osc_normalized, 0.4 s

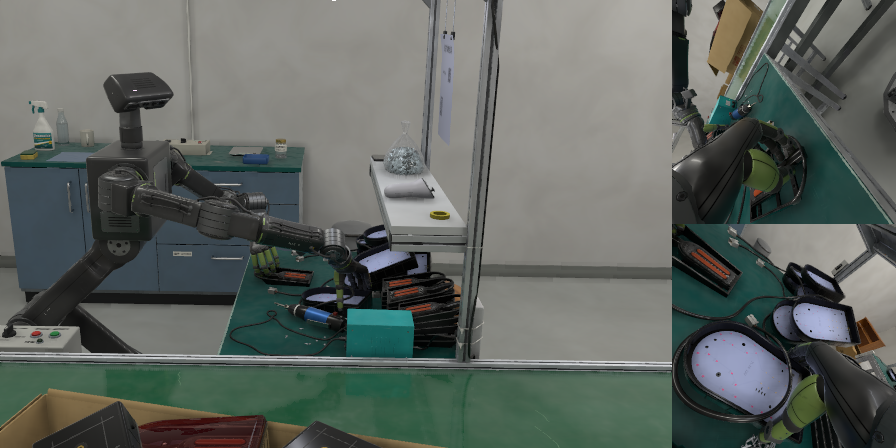R 656 -211 37, 12 -1 -99, 40 92 4, 96, tips 15 -13 122, 21 110 122, 4 109 124, -13 109 121, -28 100 105. L 404 18 24, 30 -1 -95, 1 100 -1, 11, tips 16 -34 124, 30 -59 125, 5 -62 125, -12 -55 122, -28 -57 109. Camera 583 -1915 772, 2 96 -29, 100 -1 2

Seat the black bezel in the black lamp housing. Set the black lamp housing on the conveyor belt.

[0.000, 0.001, 0.000, 0.000, 0.000, 0.000, -0.96, 0.000, 0.000, 0.000, 0.000, 0.000, 0.000, 0.000, 0.000, 0.000, 0.000, 0.000, 0.000, 0.000, 0.000, 0.000, 0.019, -0.047, 0.188, 0.012, 0.027, -0.048, 1.00, -0.002, 0.084, 0.072, -0.001, -0.047, 0.026, -0.005, -0.027, 0.017, 0.000, 0.000, 0.000, 0.000, 0.000, 0.000]
